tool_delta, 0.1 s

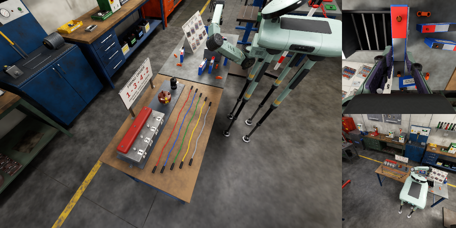R 356 699 1352, 0 100 0, -39 0 -92, 27. Base. Camera 947, -6 82 57, 100 7 0

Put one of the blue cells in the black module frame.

R502498517500500500490 B500500500
